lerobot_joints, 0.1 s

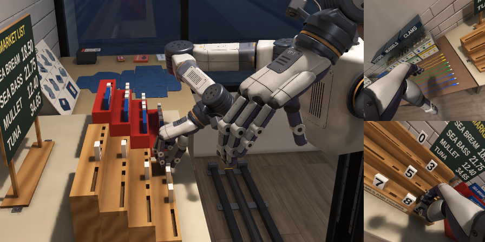R joints 87 32 -98 126 -144 98 -74, 503 -86 67, 19 -4 -98, 96 -21 20, 10, tips 15 34 125, 24 58 126, 6 58 125, -10 40 66, -21 39 59. L joints 122 72 -82 93 -91 93 -159, 511 432 365, 0 0 -100, -100 0 0, 96, tips 15 12 123, 21 -106 124, 4 -106 125, -13 -107 122, -28 -104 102. Torso joints 644. Camera 778 891 620, -28 -88 -39, -95 31 -1
{"right_j1.pos": 87.2, "right_j2.pos": 32.1, "right_j3.pos": -98.4, "right_j4.pos": 126.0, "right_j5.pos": -144.0, "right_j6.pos": 97.9, "right_j7.pos": -73.6, "right_grip.pos": 10, "right_thumb_x.pos": 15.0, "right_thumb_y.pos": 33.5, "right_thumb_z.pos": 124.8, "right_index_x.pos": 24.3, "right_index_y.pos": 58.0, "right_index_z.pos": 126.1, "right_middle_x.pos": 6.3, "right_middle_y.pos": 58.4, "right_middle_z.pos": 125.5, "right_ring_x.pos": -10.1, "right_ring_y.pos": 40.2, "right_ring_z.pos": 65.8, "right_little_x.pos": -21.2, "right_little_y.pos": 39.4, "right_little_z.pos": 59.1, "left_j1.pos": 122.3, "left_j2.pos": 72.1, "left_j3.pos": -82.4, "left_j4.pos": 93.0, "left_j5.pos": -91.3, "left_j6.pos": 93.1, "left_j7.pos": -159.1, "left_grip.pos": 100, "left_thumb_x.pos": 15.1, "left_thumb_y.pos": 12.0, "left_thumb_z.pos": 123.1, "left_index_x.pos": 21.1, "left_index_y.pos": -105.6, "left_index_z.pos": 124.2, "left_middle_x.pos": 4.0, "left_middle_y.pos": -106.2, "left_middle_z.pos": 125.3, "left_ring_x.pos": -12.5, "left_ring_y.pos": -106.9, "left_ring_z.pos": 121.5, "left_little_x.pos": -28.1, "left_little_y.pos": -104.4, "left_little_z.pos": 102.2, "t1.pos": 643.8}

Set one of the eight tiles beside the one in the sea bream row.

{"right_j1.pos": 88.2, "right_j2.pos": 32.1, "right_j3.pos": -97.3, "right_j4.pos": 126.0, "right_j5.pos": -142.1, "right_j6.pos": 98.3, "right_j7.pos": -74.4, "right_grip.pos": 0, "right_thumb_x.pos": 15.0, "right_thumb_y.pos": 37.5, "right_thumb_z.pos": 123.8, "right_index_x.pos": 23.3, "right_index_y.pos": 56.0, "right_index_z.pos": 125.1, "right_middle_x.pos": 6.3, "right_middle_y.pos": 57.4, "right_middle_z.pos": 125.5, "right_ring_x.pos": -10.2, "right_ring_y.pos": 40.4, "right_ring_z.pos": 65.4, "right_little_x.pos": -21.5, "right_little_y.pos": 39.5, "right_little_z.pos": 58.4, "left_j1.pos": 122.3, "left_j2.pos": 72.1, "left_j3.pos": -82.4, "left_j4.pos": 93.1, "left_j5.pos": -91.3, "left_j6.pos": 93.2, "left_j7.pos": -159.1, "left_grip.pos": 100, "left_thumb_x.pos": 15.1, "left_thumb_y.pos": 12.0, "left_thumb_z.pos": 123.1, "left_index_x.pos": 21.1, "left_index_y.pos": -105.6, "left_index_z.pos": 124.2, "left_middle_x.pos": 4.0, "left_middle_y.pos": -106.2, "left_middle_z.pos": 125.3, "left_ring_x.pos": -12.5, "left_ring_y.pos": -106.9, "left_ring_z.pos": 121.5, "left_little_x.pos": -28.1, "left_little_y.pos": -104.4, "left_little_z.pos": 102.2, "t1.pos": 643.8}
